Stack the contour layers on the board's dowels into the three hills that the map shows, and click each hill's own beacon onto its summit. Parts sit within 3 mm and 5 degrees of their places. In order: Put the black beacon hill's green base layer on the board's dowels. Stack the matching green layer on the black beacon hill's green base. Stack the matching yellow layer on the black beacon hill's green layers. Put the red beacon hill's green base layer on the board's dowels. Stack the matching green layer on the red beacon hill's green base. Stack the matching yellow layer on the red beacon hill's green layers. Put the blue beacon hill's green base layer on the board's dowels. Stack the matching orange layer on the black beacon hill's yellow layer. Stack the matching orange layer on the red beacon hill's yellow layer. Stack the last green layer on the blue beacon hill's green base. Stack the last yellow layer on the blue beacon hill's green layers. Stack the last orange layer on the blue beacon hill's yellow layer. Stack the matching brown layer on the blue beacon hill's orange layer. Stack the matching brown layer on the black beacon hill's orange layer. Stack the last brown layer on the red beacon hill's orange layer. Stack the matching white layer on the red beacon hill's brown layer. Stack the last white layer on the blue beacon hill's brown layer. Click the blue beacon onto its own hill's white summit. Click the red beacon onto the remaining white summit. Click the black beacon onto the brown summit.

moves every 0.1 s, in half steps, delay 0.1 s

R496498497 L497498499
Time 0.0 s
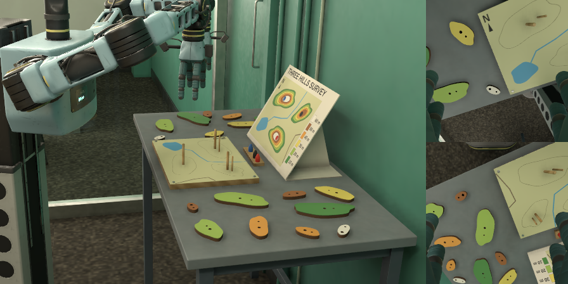C520 R487598633500600500515500599112t519434631i519566631m481566631r481434631e453555565 L492607731500600500485500401112t519566631i519434631m481434631r481566631e421562758

B502503501
B508510505
R500500500 B517520509
B525531514
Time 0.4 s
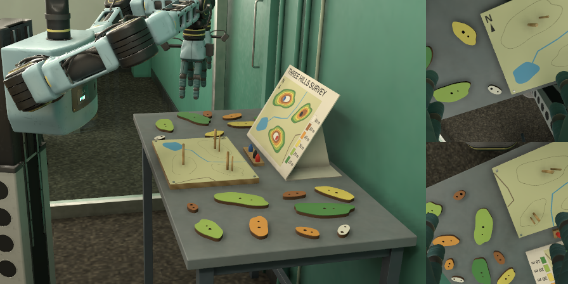C520 R488597635500600500515500599112t519434631i519566631m481566631r481434631e455555567 L493606733500600500485500401112t519566631i519434631m481434631r481566631e422562759

L506506506 B532539518
B537545521
B540549522
B541551523
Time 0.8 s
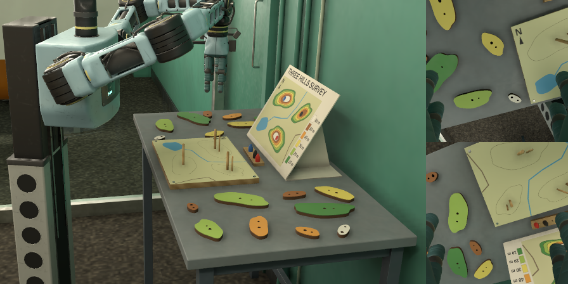C520 R506598656500600500509500600112t519434631i519566631m481566631r481434631e473555584 L505607754500600500491500400112t519566631i519434631m481434631r481566631e431562774

B540550523
B538547521
B533541518
B527534515
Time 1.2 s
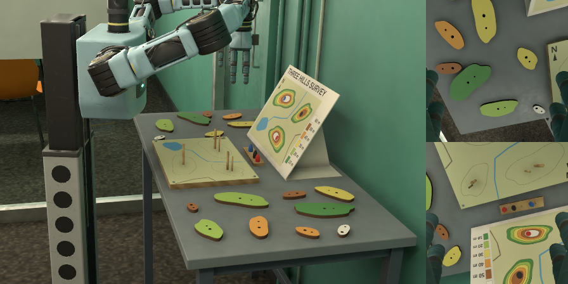C520 R523598682500600499503501600112t519434631i519566631m481566631r481434631e496555607 L517607780500600500497500400112t519566631i519434631m481434631r481566631e441562795

B520524512
B512514507
hold
hold
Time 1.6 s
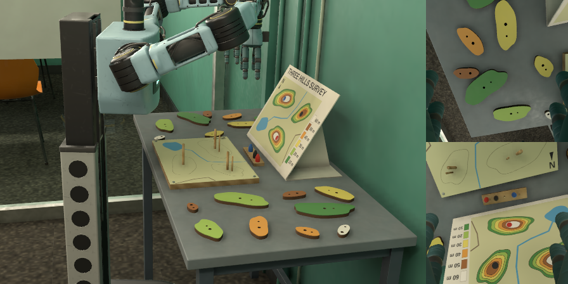C520 R531598694500600499500501600112t519434631i519566631m481566631r481434631e508555620 L521607792500600500500500400112t519566631i519434631m481434631r481566631e446562807

hold
hold
hold
hold
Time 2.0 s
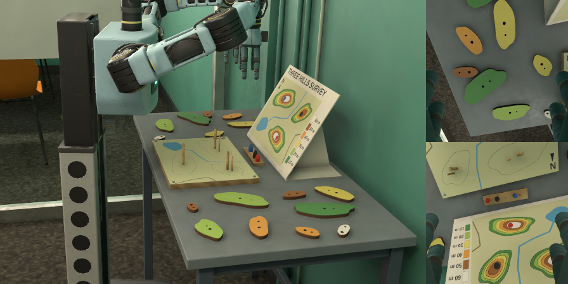C520 R530597693500600500500500600112t519434631i519566631m481566631r481434631e508555621 L520607790500600500500500400112t519566631i519434631m481434631r481566631e446562807

hold
hold
R493502488500502500500t500504500i500496500m500496500r500504500
R493510479500506500500t500512500i500488500m500488500r500512500
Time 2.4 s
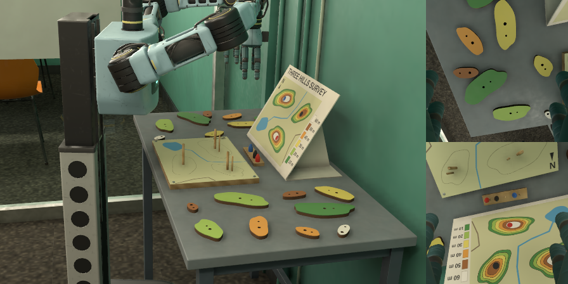C520 R530598693500600500500500600112t519434631i519566631m481566631r481434631e508555621 L520607791500600500500500400112t519566631i519434631m481434631r481566631e446562807

R486528449502512499500t500512500
R477544415502520499500t500511500i500489500m500489500r500511500
R468558377500530500500t500511500i500490500m500490500r500510500e482522373
R460566354500536500500t500510500i500489500m500489500r500511500e467528359
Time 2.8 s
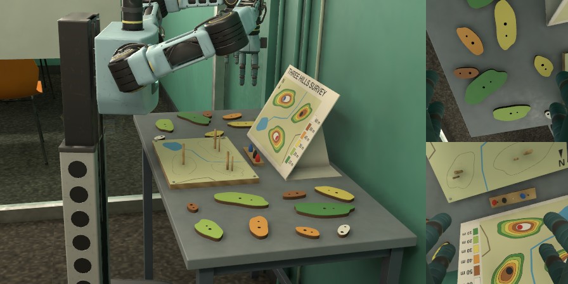C520 R528602685501600500508499600088t519449631i519553632m481553632r481447632e508557613 L521607791500600500500500400112t519566631i519434631m481434631r481566631e446562807

R456572342499540503500t500503500i500495500m500495500r500505500e451534349
R454574338499540503500t500513499i500479499m500479499r500521499e436544351
R456574338499542503500t500503500i500496500m500496500r500504500e419548357
R456574338498542501500t500515498i500479497m500479497r500521497e402554364
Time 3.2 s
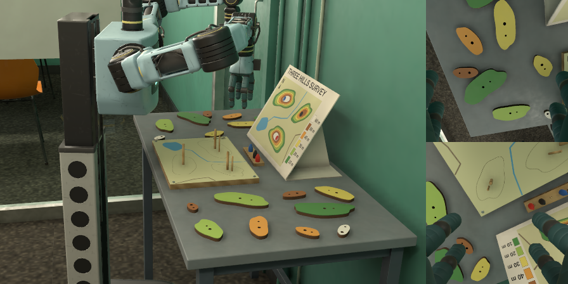C520 R522614660501600501529499596062t519460631i519538632m481538632r481462632e501562589 L521607791500600500500500400112t519566631i519434631m481434631r481566631e446562807

R456576338499542503500t500495500i500506500m500506500r500494500e384558372
R453576337499542503500t500494500
R453576337497542504500
R453574337496542502500
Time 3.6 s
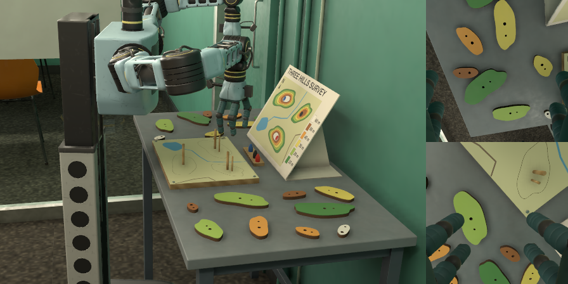C520 R515626634501600502550498586064t519459631i519539632m481539632r481461632e482571567 L521607791500600500500500400112t519566631i519434631m481434631r481566631e446563807

R456574338496542502500
R456574338496542502500
R455576336496542502500
R455576336496542502500
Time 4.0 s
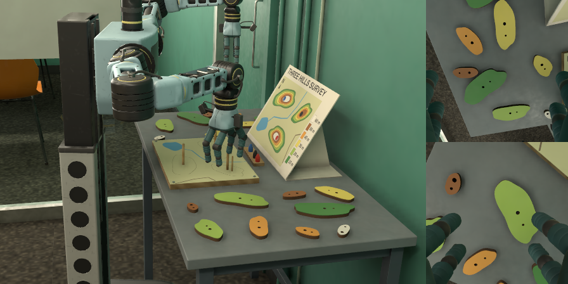C520 R509638608500600502569499572069t519457631i519542632m481542632r481458632e455583555 L520607791500600500500500400112t519566631i519434631m481434631r481566631e446563807

R454576338496540500500e357538513
R457574344496538500500e383528520
R463570368497532499500e416520520
R469564396498526501500e445512516
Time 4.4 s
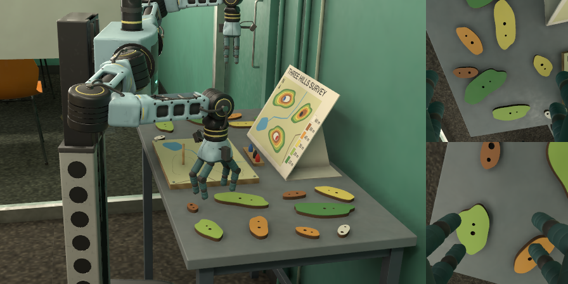C520 R502651582500600501583499555069t519457631i519542632m481542632r481458632e431590556 L520607791500600500500500400112t519566631i519434631m481434631r481566631e447563807

R480548433498518501500
R489532463
hold
L498500501
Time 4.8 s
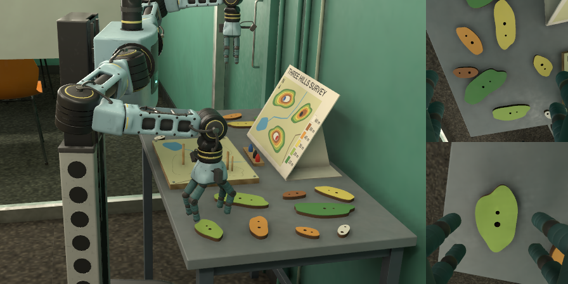C520 R499658572500600501588499547069t519457631i519542632m481542632r481458632e425591558 L520607790500600500500500400112t519566631i519434631m481434631r481566631e447562807

hold
R497500499
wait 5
R497498499
hold
hold
L498500501
L502506508497502499500
L506518520492508498500
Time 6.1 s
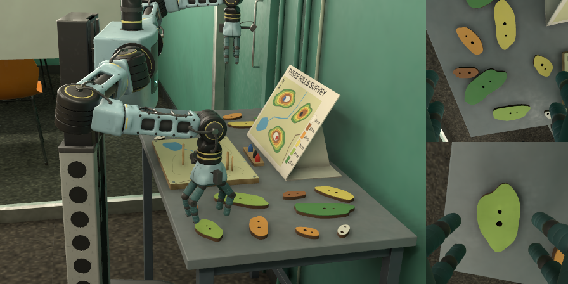C520 R499659571500600501588500547069t519457631i519542632m481542632r481458632e424591558 L520607791500600500500500400112t519566631i519434631m481434631r481566631e447562807

L513534536486514494500
L521554548482522492500e499556514
L529578555478530489500e506570515
L539602552479540486500e519586515
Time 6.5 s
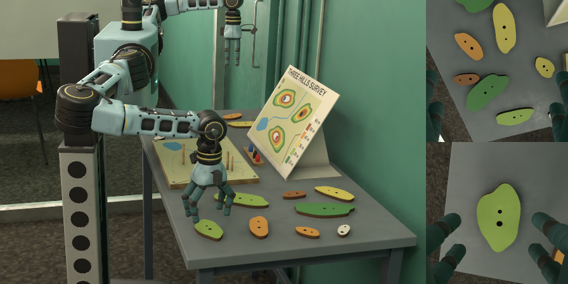C520 R499659571500600501588500547069t519457631i519542632m481542632r481458632e424591558 L523611795502600493494493400112t519566631i519434631m481434631r481566631e446567808

R498500501 L549622544481552485500e535588511
L560638527485562485500e550592505
Re499496498 L567644511492572486500e570584494
L575642496500582487500e584570487
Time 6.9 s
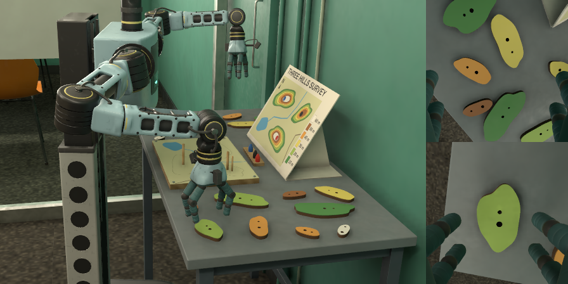C520 R499659571500600501588500547069t519457631i519542632m481542632r481458632e424592558 L530629802505598480467482407112t519566631i519434631m481434631r481566631e451582810

L579628487509588486500e592552478
L580606484518590488500e596532471
L576580489526588489500e592514469
L572556498529582491500e584498466
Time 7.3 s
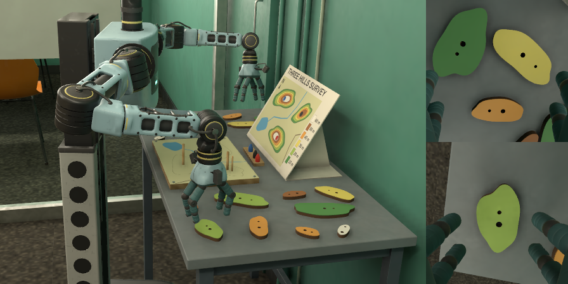C520 R499659571500600500588500547069t519457631i519542632m481542632r481458632e424592559 L542651801501598479428486432112t519566631i519434631m481434631r481566631e466592807

L563534507530572493500e573494467
L551516511528558494500e558488473
L538504511522542495500e541488480
L523498508514526497500
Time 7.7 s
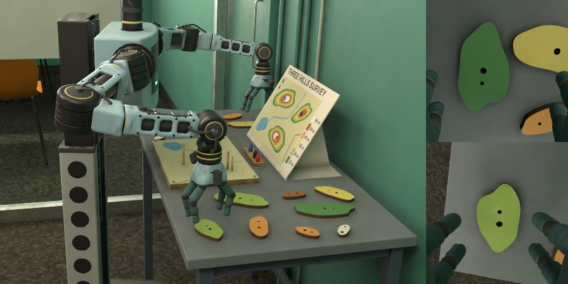C520 R499659571500600500588500547069t519457631i519542632m481542632r481458632e424592559 L553659802499600493406497467112t519566631i519434631m481434631r481566631e478592802

hold
L501498502504504498500
hold
L498500501
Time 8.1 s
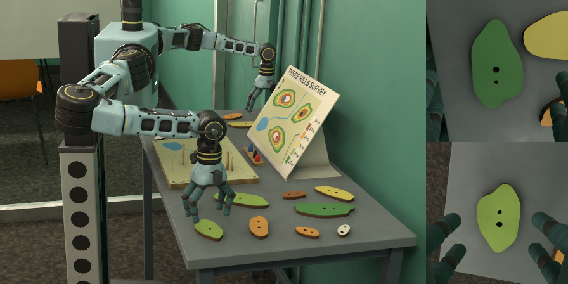C520 R499659571500600501588500547069t519457631i519542632m481542632r481458632e424592559 L556659803500600500403499477112t519566631i519434631m481434631r481566631e481591800

hold
Lt500495500i500505500m500505500r500495500
L497504499t500488500i500512500m500512500r500488500
L497508499t500488500i500512500m500512500r500488500
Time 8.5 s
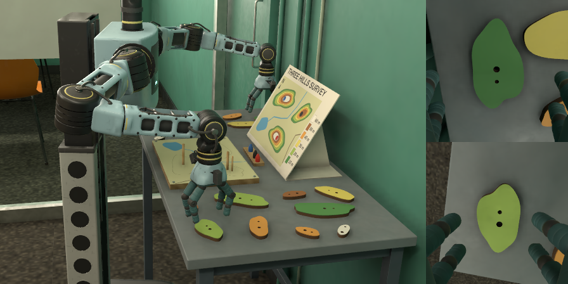C520 R499659571500600501588500547069t519457631i519542632m481542632r481458632e424592559 L556659803500600500403500477110t519563631i519437631m481437631r481563631e481591800

L497512499t500489500i500511500m500511500r500489500
L497514499t500498501i500503501m500503501r500497501
L497516499t500488501i500519501m500518501r500482501
L497516499t500497500i500504500m500504500r500497500
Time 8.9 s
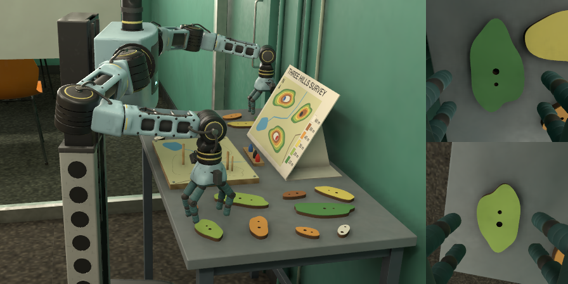C520 R499659571500600501588500547069t519457631i519542632m481542632r481458632e424592559 L556662803500600500403500477088t519552632i519448632m481448632r481552632e481591800

L497516499t500499499i500501499m500501499r500499499
L497516499t500495499i500507499m500507499r500492499
L497524499t500501499i500498499m500498499r500502499
L498532501
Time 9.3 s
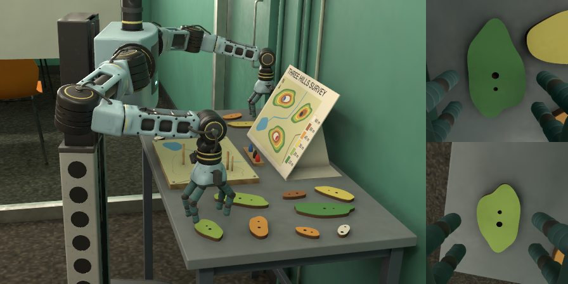C520 R499659571500600501588500547069t519457631i519542632m481542632r481458632e424592559 L556664803500600500403500477072t519545631i519457632m481456632r481543632e481592800

L500532500
L498528501
L499518498r500501500
hold
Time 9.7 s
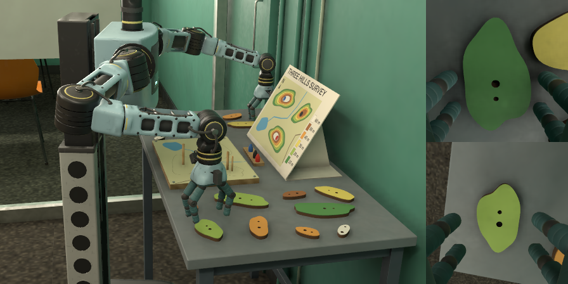C520 R499659571500600501588500547069t519457631i519542632m481542632r481458632e424592559 L556670803500600500403500477079t519548631i519453631m481452631r481548631e482594799

hold
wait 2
Lt500489500i500511500m500511500r500489500
Lt500487500i500512500m500512500r500488500
Lt500488500i500512500m500512500r500488500
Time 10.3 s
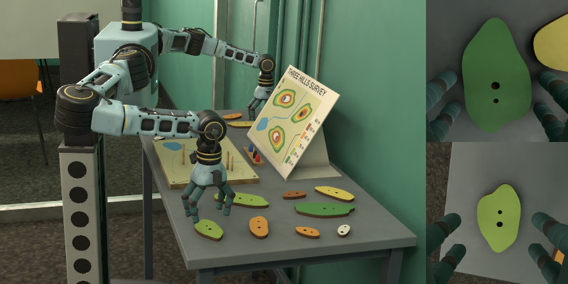C520 R499659571500600501588500547069t519457631i519542632m481542632r481458632e424592559 L556670803500600500403500477076t519546631i519453631m481453631r481547631e483594799

Lt500489500i500512500m500512500r500488500
Lt500495500i500507500m500507500r500493500
Lt500484497i500525495m500525495r500476496
Lt500473493i500541487m500541487r500460488
Lt500470491i500546483m500546483r500455484
Lm500545484r500456485
hold
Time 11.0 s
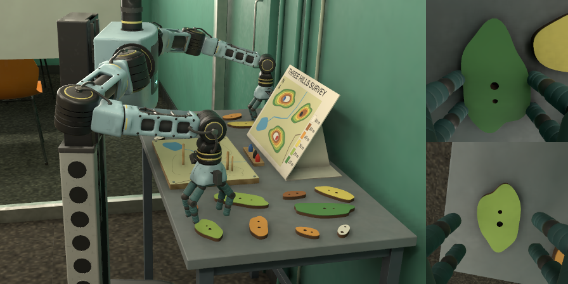C520 R499659571500600501588500547069t519457631i519542632m481542632r481458632e424592559 L556670803500600500403500477058t519536630i519462631m481462631r481538631e483594799

L496498502
L496488502
L496464502500502500500
L495430498
L485400485500510500500
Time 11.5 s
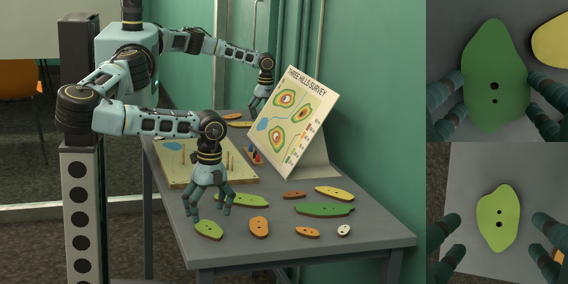C520 R499659571500600500588500547069t519457631i519542632m481542632r481458632e424592559 L556667803500600500403500478058t519536630i519462631m481462631r481538631e482594799

L468384465500524500500
L446380438500542500500
L427380410500560500500
L413396388499572503500
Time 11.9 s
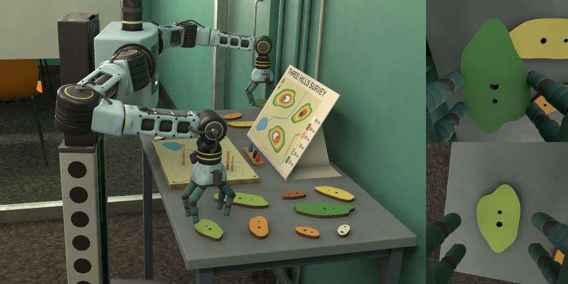C520 R499659571500600501588500547069t519457631i519542632m481542632r481458632e424592559 L551649797501600500400501492058t519536630i519462631m481462631r481538631e476589803

L409424369499580503500
Re502500499 L414454360499584503500e475484509
L421478352499586503500
L431492346499586503500
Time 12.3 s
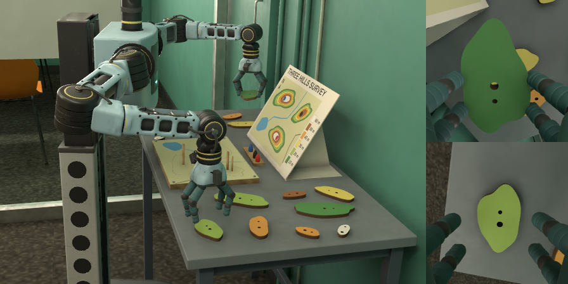C520 R499659571500600501588500547069t519457631i519542632m481542632r481458632e424592559 L537637776502600501406501535058t519536630i519462631m481462631r481538631e467585807

L440500342497586504500
L450502339497586504500
L460502337497586504500
L468502335499586503500e601500448
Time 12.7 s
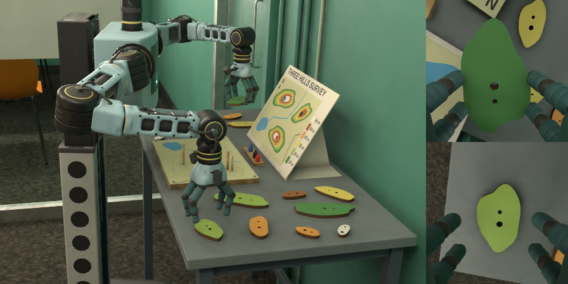C520 R499659571500600500588500547069t519457631i519542632m481542632r481458632e424592558 L528637751501600501433500574058t519536630i519462631m481462631r481538631e472585805

L479502334498586501500e613498428
L487502332498586501500e616500412
L494502333498588501500e615500397
L500502332498588501500e610502380
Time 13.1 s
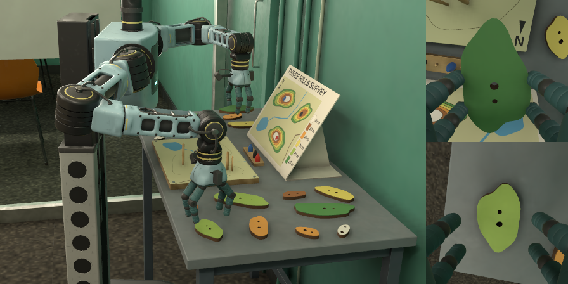C520 R499659571500600500588500547069t519457631i519542632m481542632r481458632e424592559 L525637724500600501475499597058t519536630i519462631m481462631r481538631e489585795

L508502332498588501500e601498366
L514502331498586501500
L519502333497586499500
L523500340497582499500
